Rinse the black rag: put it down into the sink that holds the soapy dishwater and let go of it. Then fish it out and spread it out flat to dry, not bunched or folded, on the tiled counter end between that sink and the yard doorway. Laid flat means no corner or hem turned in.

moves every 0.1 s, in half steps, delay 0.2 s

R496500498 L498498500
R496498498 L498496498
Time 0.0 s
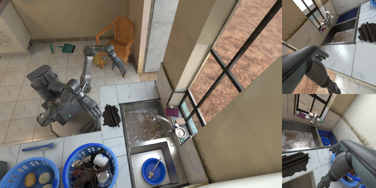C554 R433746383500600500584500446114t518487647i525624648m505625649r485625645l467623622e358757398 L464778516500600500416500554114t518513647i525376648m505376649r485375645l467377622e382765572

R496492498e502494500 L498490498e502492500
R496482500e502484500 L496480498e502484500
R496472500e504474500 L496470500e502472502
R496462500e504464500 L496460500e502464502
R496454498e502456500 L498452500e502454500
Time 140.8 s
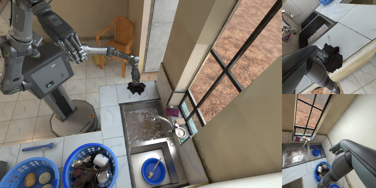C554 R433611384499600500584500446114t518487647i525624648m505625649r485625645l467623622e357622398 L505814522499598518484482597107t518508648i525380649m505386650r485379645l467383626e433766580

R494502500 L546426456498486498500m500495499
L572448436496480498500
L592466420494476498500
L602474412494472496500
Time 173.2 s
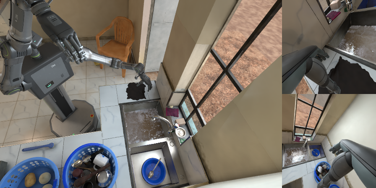C554 R433611383500600500584500446114t518487647i525624648m505625649r485625645l467623622e357622399 L531802486481598500406481528110t518508648i525381649m504380649r485379645l467382625e452773540

L472516504500466506500
L476522502500472504500
L478528502500480504500
L482536500500488502500
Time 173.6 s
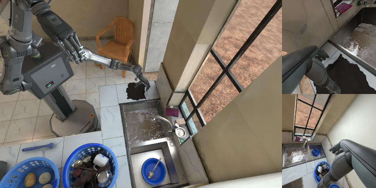C554 R433611383500600500584500446114t518487647i525624648m505625649r485625645l467623622e357622399 L526805487478597495403478507110t518508648i525381649m504380649r485379645l467382625e449777541

L486540498
L486540498500498500500
L486536498
L486530498
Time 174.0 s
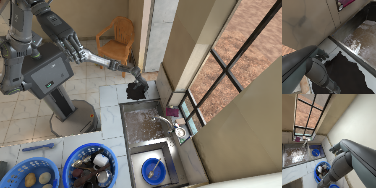C554 R433611383500600500584500446114t518487647i525624648m505625649r485625645l467623622e357622399 L524811487477597493403477500110t518508648i525381649m504380649r485379645l467382625e446781540

L486524496
L488514498
L492506498
hold
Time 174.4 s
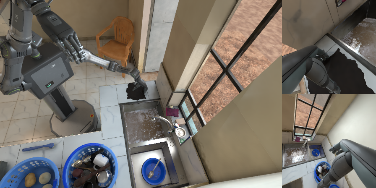C554 R433611383500600500584500446114t518487647i525624648m505625649r485625645l467623622e357622399 L522817486477597493403477500110t518508648i525381649m504380649r485379645l467382625e443785540

hold
hold
hold
L498496500
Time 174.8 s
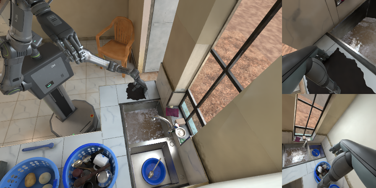C554 R433611383500600500584500446114t518487647i525624648m505625649r485625645l467623622e357622399 L521817486477597493403477500110t518508648i525381649m504380649r485379645l467382625e443786540

L500496500
hold
hold
hold
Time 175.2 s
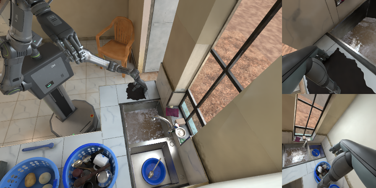C554 R433611383500600500584500446114t518487647i525624648m505625649r485625645l467623622e357622399 L521817486477597493403477500110t518508648i525381649m504380649r485379645l467382625e443785540

hold
L498500500
L496502500
L496504500
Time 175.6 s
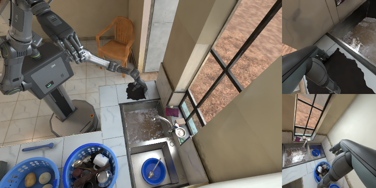C554 R433611383500600500584500446114t518487647i525624648m505625649r485625645l467623622e357622399 L522817486477597493403477500110t518508648i525381649m504380649r485379645l467382625e443785540

L496506500
hold
Lm500500501
hold
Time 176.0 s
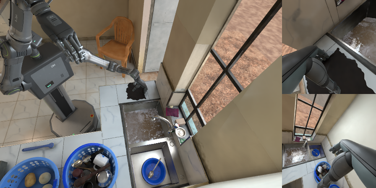C554 R433611383500600500584500446114t518487647i525624648m505625649r485625645l467623622e357622399 L522818486478597493402478500110t518508648i525381649m504381648r485379645l467382625e443786540

hold
L500504498500498502500
L506506498500496504500m501499501
L514506496500492504500m501498501
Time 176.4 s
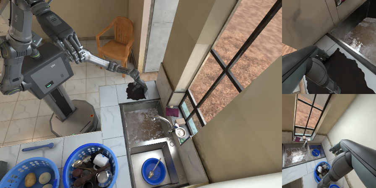C554 R433611383500600500584500446114t518487647i525624648m505625649r485625645l467623622e357622399 L522818486479597493402479500110t518508648i525381649m505381649r485379645l467382625e442786540

L518506494500490504500
L520506494500490504500m500494500
L520506494500490504500m500492500
L520506494500490504500m500490500
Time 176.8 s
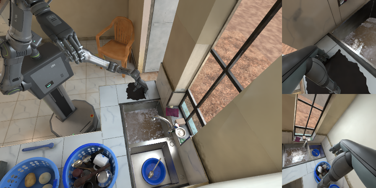C554 R433611383500600500584500446114t518487647i525624648m505625649r485625645l467623622e357622399 L524818486479597492403478495107t518508648i525381649m505386650r485379645l467382625e444785538

L520506496500492502500m500489500
L514506496500494502500m500488499
Lm500487499
Lm500487499
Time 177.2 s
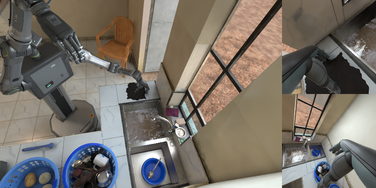C554 R433611383500600500584500446114t518487647i525624648m505625649r485625645l467623622e357622399 L528818485479597491403478490108t518508648i525381649m505385650r485379645l467382625e446784534

Lm500487499
hold
Lm500488499
hold
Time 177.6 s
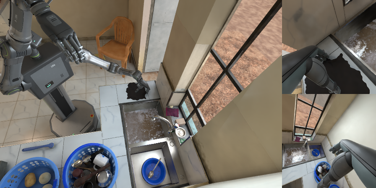C554 R433611383500600500584500446114t518487647i525624648m505625649r485625645l467623622e357622399 L529818484479597491403478489110t518508648i525381649m505382649r485379645l467382625e446784533

Lm500489499
hold
L498498500500500500500m500489500
L498486500500500502500
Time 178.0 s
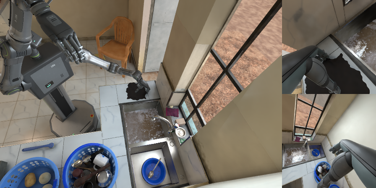C554 R433611383500600500584500446114t518487647i525624648m505625649r485625645l467623622e357622399 L529818484479597491403478489110t518508648i525381649m505380649r485379645l467382625e446784533

L500472502498500504500m500491500
L500448502m500496499
L500424502m500507500
L504416498500510500500m500509500
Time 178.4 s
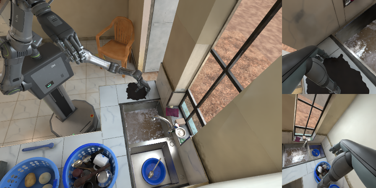C554 R434611383500600500584500446114t518487647i525624648m505625649r485625645l467623622e357622399 L529815484478597491403477489114t518508648i525381649m505370649r485379645l467382625e447783533

L512422496502522498500m500508501
L520444494502534498500m500504500
L526466492502542496500
L530480494502546496500
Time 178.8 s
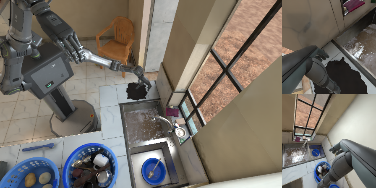C554 R433611383500600500584500446114t518487647i525624648m505625649r485625645l467623622e357622399 L531803484478597493403477496111t518508648i525381649m505379649r485379645l467382625e451777534

L528488492502548496500
L528488492504546494500
L528488492504546494500
L528488492502546494500
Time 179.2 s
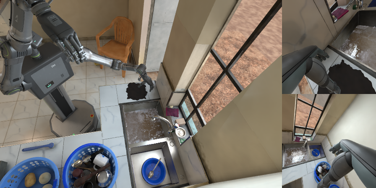C554 R433611383500600500584500446114t518487647i525624648m505625649r485625645l467623622e357622399 L536800484478598500405479521110t518508648i525381649m505380649r485379645l467382625e455771533

L528490494502548494500
L528490494502548494500
L528490494502546494500
L526488494502544494500
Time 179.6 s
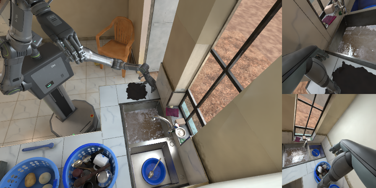C554 R433611383500600500584500446114t518487647i525624648m505625649r485625645l467623622e357622399 L541799483482598508414481546110t518508648i525381649m505380649r485379645l467382625e458767531

L524488494502540496500
L520490494502534496500
L514492496502526496500
hold
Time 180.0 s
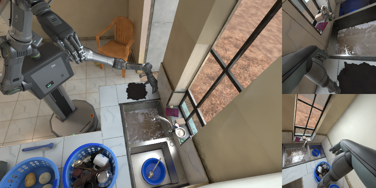C554 R433611383500600500584500446114t518487647i525624648m505625649r485625645l467623622e357622399 L547797482487598513428482567110t518508648i525381649m505380649r485379645l467382625e461762527

hold
hold
hold
L498496500500500500500
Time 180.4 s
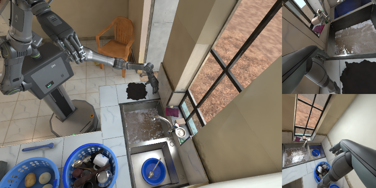C554 R433611383500600500584500446114t518487647i525624648m505625649r485625645l467623622e357622399 L548797482489598514434482573110t518508648i525381649m505380649r485379645l467382625e463759525

hold
hold
hold
L486484508500502498500
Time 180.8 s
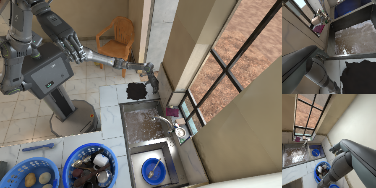C554 R433611383500600500584500446114t518487647i525624648m505625649r485625645l467623622e357622399 L548797482489598514434482573110t518508648i525381649m505380649r485379645l467382625e463759524

L474470516498504496500
L458450532494504494500
L444432542492506494500
L432418554490508492500
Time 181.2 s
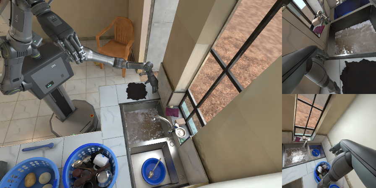C554 R433611383500600500584500446114t518487647i525624648m505625649r485625645l467623622e357622399 L547794483491599514434483574110t518508648i525381649m505380649r485379645l467382625e462759527

L426410558490508492500
L426412558490508492500
L432418552492508494500
L444434540492506496500
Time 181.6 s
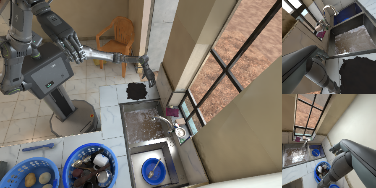C554 R433611383500600500584500446114t518487647i525624648m505625649r485625645l467623622e357622399 L536781492497600509437491577110t518508648i525381649m505380649r485379645l467382625e458759545

L458452528494506498500
L474472516
hold
hold
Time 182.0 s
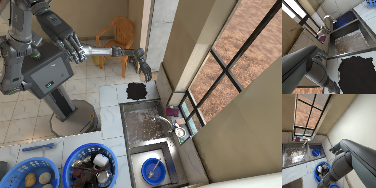C554 R433611383500600500584500446114t518487647i525624648m505625649r485625645l467623622e357622398 L528771498501600505440496580110t518508648i525381649m505380649r485379645l467382625e453753561

hold
hold
hold
hold
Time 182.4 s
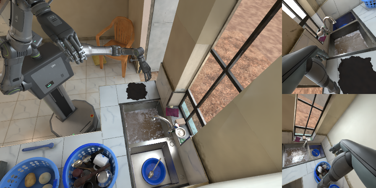C554 R433611383500600500584500446114t518487647i525624648m505625649r485625645l467623622e357622398 L527771499500600505440496580110t518508648i525381649m505380649r485379645l467382625e452751563

hold
hold
hold
L496496500
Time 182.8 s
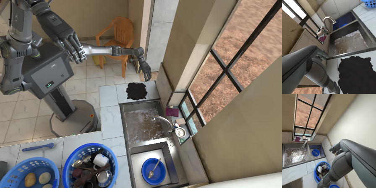C554 R433611383500600500584500446114t518487647i525624648m505625649r485625645l467623622e357622398 L527771499500600505440496580110t518508648i525381649m505380649r485379645l467382625e453751563

hold
hold
hold
hold
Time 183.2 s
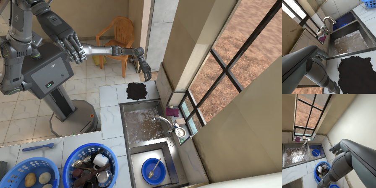C554 R433611383500600500584500446114t518487647i525624648m505625649r485625645l467623622e357622398 L527770499500600505440496580110t518508648i525381649m505380649r485379645l467382625e452751564

hold
hold
hold
hold
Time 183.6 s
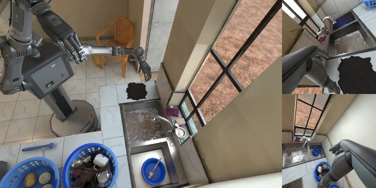C554 R433611383500600500584500446114t518487647i525624648m505625649r485625645l467623622e357622398 L527770499500600505440496580110t518508648i525381649m505380649r485379645l467382625e452751564

done
